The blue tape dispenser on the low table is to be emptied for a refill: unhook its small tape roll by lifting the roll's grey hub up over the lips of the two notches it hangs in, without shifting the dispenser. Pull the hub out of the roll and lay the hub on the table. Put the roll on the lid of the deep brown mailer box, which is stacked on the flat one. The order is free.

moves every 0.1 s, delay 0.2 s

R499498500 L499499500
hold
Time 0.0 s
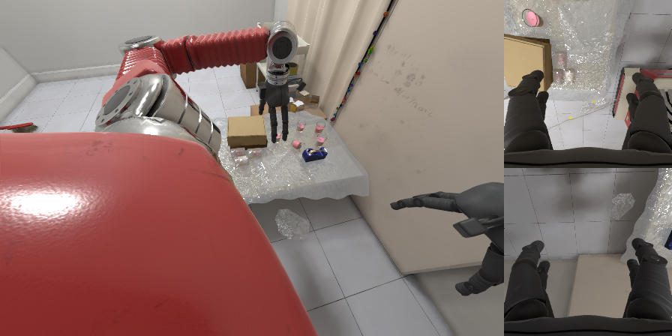C553 R585583267500600500475500597126t518426647i518574647m482574647r482426647e592534186 L517595364500600500526500403126t518574647i518426647m482426647r482574647e435546362

hold
L500498500
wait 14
R500499500
R503502504502501502500t500504500i500496500m500496500r500504500 L500500500t500496500i500504500m500504500r500496500
R506505508505503504500t500507500i500493500m500493500r500507500 L500502500500500499500t500493500i500507500m500507500r500492500
R510509514508506508500t500510500i500490500m500490500r500510500 L501505500t500490500i500510500m500510500r500490500
R513512519511508511500t500510500i500490500m500490500r500510500 L502508501501500498500t500489500i500510500m500510500r500490500
R513514520511509512500t500509500i500490500m500490500r500510500 L504512502501500498500t500491500i500511500m500511500r500490500
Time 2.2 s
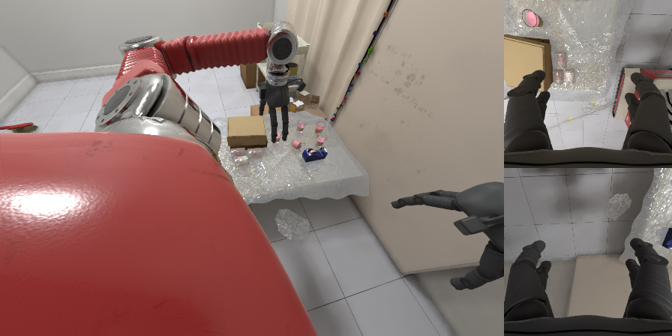C553 R587585270496600505478494597120t518431647i518568647m482568647r482432647e592538186 L517596364500600500526500403121t518569647i518431647m482431647r482568647e435546362

R511513518510509512500t500507500i500489500m500489500r500511500 L504515502501500497500t500493500i500511500m500511500r500489500
R509513516509510513500t500505500i500489500m500489500r500511500 L506518503501500496500t500495500i500511500m500511500r500489500
R507513514508511514500t500505500i500489500m500489500r500511500 L507520504501500496500t500495500i500511500m500511500r500489500
R505512513507512514500t500506499i500489498m500489498r500511498 L508522504501501496500t500494500i500511498m500511498r500489498
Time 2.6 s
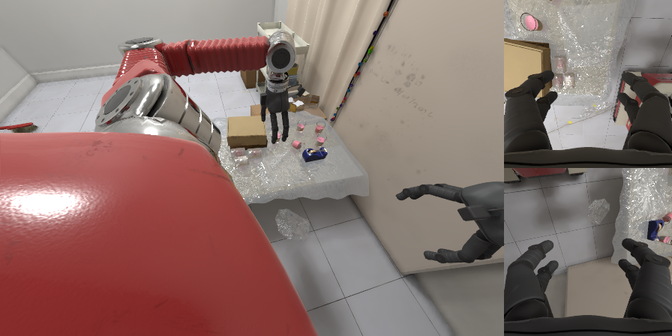C553 R592591278479595521494477597097t518443647i518555647m482555647r482445647e591548186 L519603365504600501526500403097t518557647i518445647m482445647r482556647e434547362

R503512511505512514500t500507500i500489494m500489494r500511494 L509522504501501495500t500493500i500511494m500511494r500489494
R501511510505512514500t500508500i500489490m500489490r500511490 L510521504501500495500t500492499i500511489m500511489r500489489
R500511508504512514500t500509498i500490487m500490487r500510487 L511521505501500495500t500491497i500511486m500511486r500489486
R499511507503512514500t500509494i500490489m500490489r500510489 L513521505501500495500t500491494i500510489m500510489r500490489
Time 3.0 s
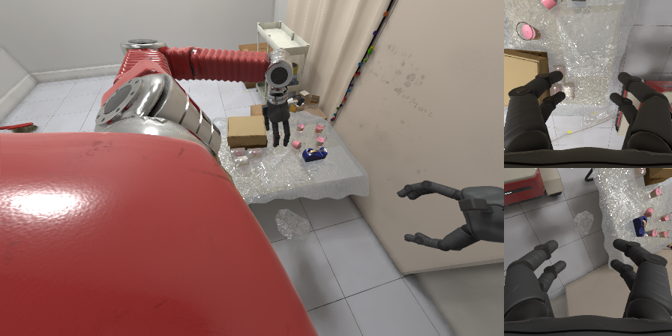C553 R594597284463586535517470594075t518450647i518541644m482541644r482459644e589556187 L523613367510599502525500403075t518550647i518459643m482459643r482541643e436547362

R497511507503512514500t500509491i500490493m500490493r500510493 L514520506501500495500t500491491i500510494m500510494r500490494e511493506
R496511506503513514500t500509488i500489497m500489497r500511497e496517494 L514519506501500495500t500491488i500510498m500510498r500490498
R495511504502513514500t500509489i500490499m500490499r500510499 L514519506501500495500t500490490
R494510503502512514500t500509493i500490500m500490500r500510500 L516517506502500495500t500491493i500505500m500505500r500495500
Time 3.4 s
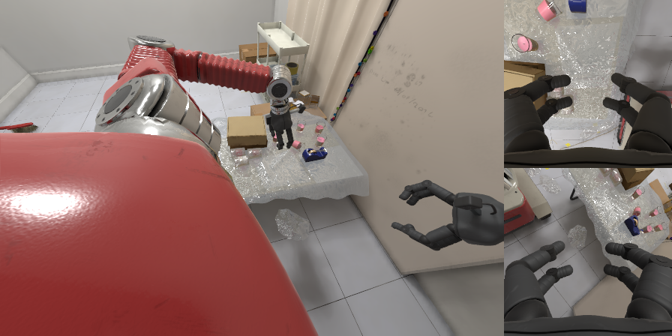C553 R593601288454577545537471588053t518461641i518530632m482530632r482470632e587562186 L528621369516599504525500403053t518539641i518470631m482470631r482530631e439545364

R493510502502512514500t500508497i500495500m500495500r500505500 L517516506502501495500t500492497i500505500m500505500r500495500
R492510501502513514500t500507499i500495500m500495500r500505500 L518516506501501495500t500494499
R490510501502513515500t500506500 L518516507501500496500t500495500
R489510500502513515500t500506500 L519514507501500496500t500494500
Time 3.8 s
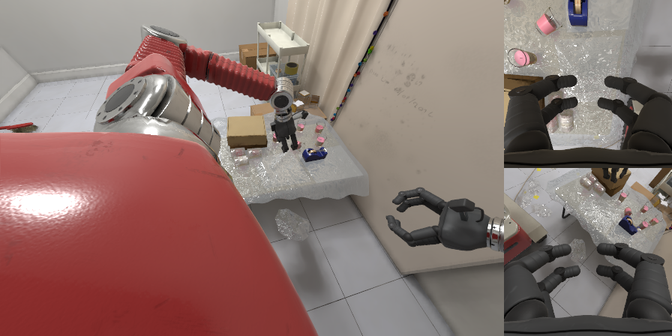C553 R590606289449565556558479578031t518472631i518519631m482519631r482481631e584570183 L535629372522597506525500403034t518528631i518478631m482478631r482522631e445542367

R488510499502512515500t500506500 L520513507501500495500t500497499i500504498m500504498r500496498
R487509498502512514500t500506500 L520512506501500495500t500499500i500500499m500500499r500500499
R486509498502512514500t500501500i500499500m500499500r500501500 L520512506501501495500
R485510497502512515500t500502499i500495498m500495498r500505498 L521511507501500495500t500498501i500498501m500498501r500502501
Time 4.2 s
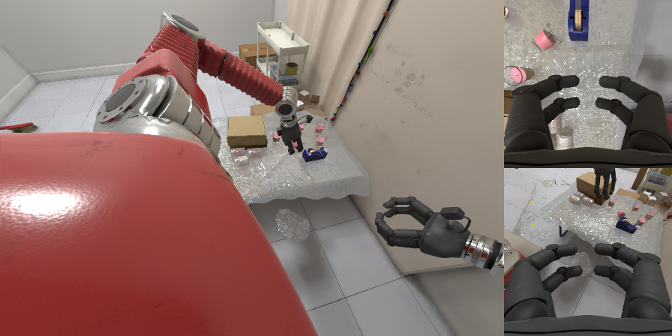C553 R586610290447552567576492565021t518479631i518516631m482516631r482484631e580580177 L544637375528596507525500403024t518521630i518481630m482481630r482519630e456538370

R484510496503512515500t500501500i500499500m500499500r500501500e484521480 L522510508501500496500t500498500
R483510495503512514500t500502500i500501500m500501500r500499500 L522509508502500496500
R482509495503512514500 L522508508502500496500
R481509494504512514500t500501500 L522507507501500496500
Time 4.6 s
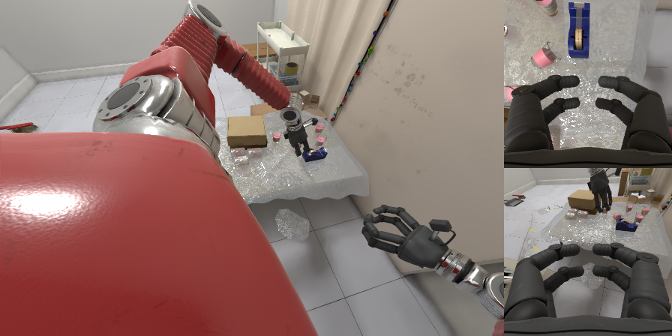C553 R579616289452537579587511548015t518483630i518514630m482514630r482486630e572592166 L555643379535593508524500403023t518520631i518481630m482481630r482520630e474534372

R479510493505512515500 L524506507501500495500
R479510492505512514500 L523505507501500496500
R477510492505512514500 L523506508501501496500
R476510491506512514500 L523506508501501496500e529502495
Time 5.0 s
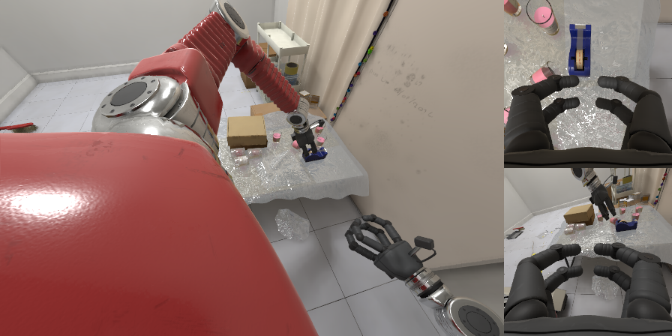C553 R572619287459524588590526535016t518484631i518516630m482516630r482484630e564600159 L564646382540591510524500403023t518520630i518480630m482480630r482520630e483534372

R474510490507512513500 L521506507501500497500e528502494
R473510489509512513500 L519505506501500498500
R471510489510511513500 L515507505501500498500
R470511488510511512500 L512508504
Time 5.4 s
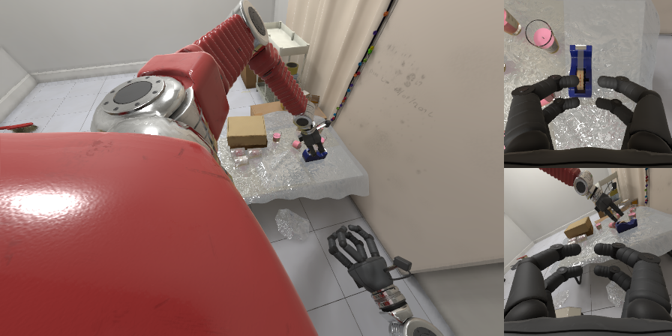C553 R562624283472510596588542521016t518484631i518516630m482516630r482484630e548610150 L574650385544589510523500403023t518520630i518480630m482480630r482520630e494535370

R472509489509510511500 L508506503
R476507491508508509500 L505503502
R485504494505506506500e467506500 L503501501
R493502497503503503500
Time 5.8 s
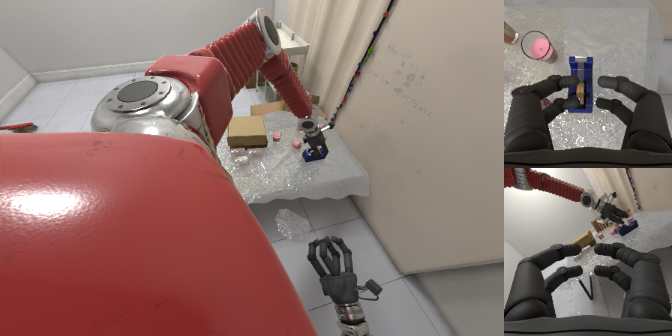C553 R549629278490491599581557514016t518484631i518516630m482516630r482484630e517620147 L580654387546588511523500403023t518520630i518480630m482480630r482520630e502538368

hold
R499498500500500500500
hold
hold
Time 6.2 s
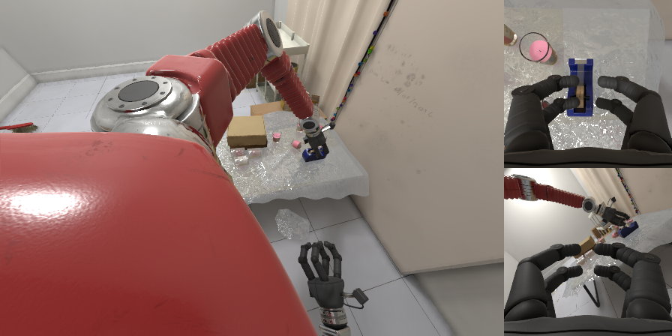C553 R546629276494487599579560513016t518484631i518516630m482516630r482484630e513620147 L581654387546588511523500403023t518520630i518480630m482480630r482520630e502538367

hold
hold
R499498500
R499497500 L499497500
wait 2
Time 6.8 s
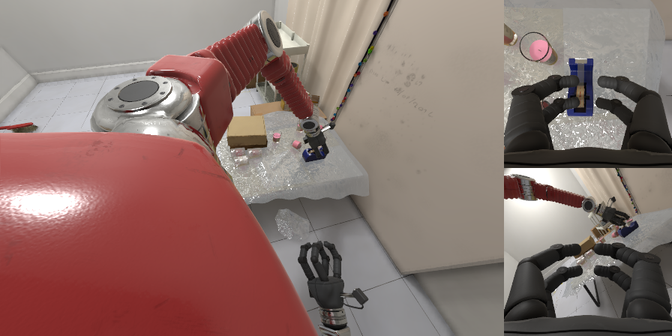C553 R546629276494487599579560512016t518484631i518516630m482516630r482484630e513620146 L580654387546588511523500403023t518520630i518480630m482480630r482520630e502538368

hold
L500502497
L500505494
R500499500 L500506495
L499504498
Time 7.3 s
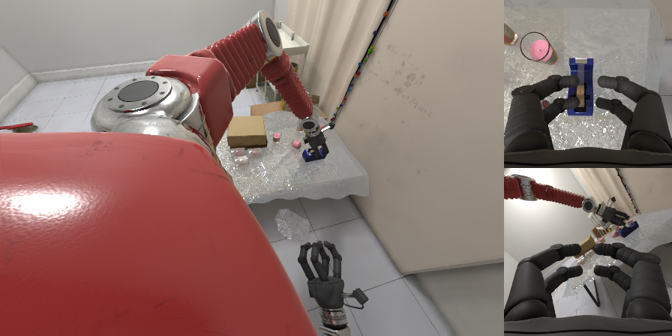C553 R546629276494487599579560512016t518484631i518516630m482516630r482484630e513620146 L580654387546588511523500403023t518520630i518480630m482480630r482520630e502538367

L500501500
hold
hold
hold
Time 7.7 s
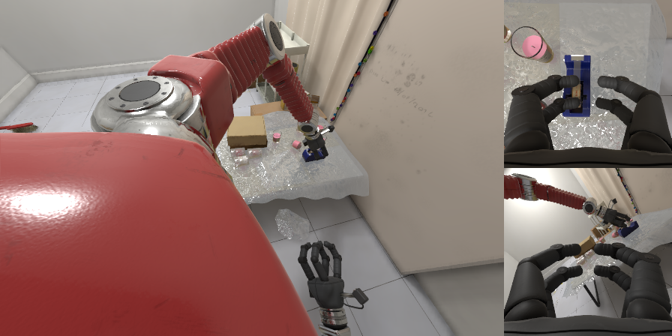C553 R546629276494487599579560512016t518484631i518516630m482516630r482484630e513620146 L580656386546588511523500403023t518520630i518480630m482481630r482520630e504539367

L505499501
L509499502m500499501
L512500503
L511503503m500499502
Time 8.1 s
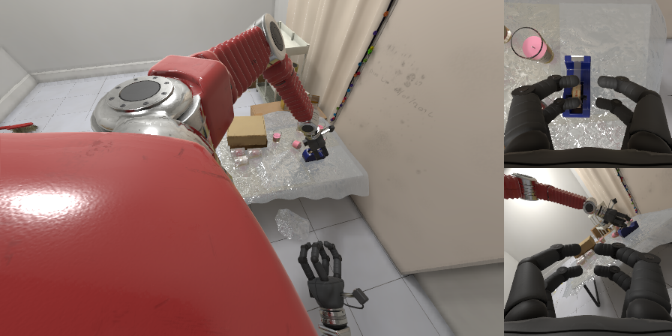C553 R546629276494487599579560512016t518484631i518516630m482516630r482484630e513620146 L582656386546588511523500403023t518520630i518480630m482481629r482520630e505540366

L510506503
L508508502e511510494
L506509501m500499501e514507493
L506507502e515505492
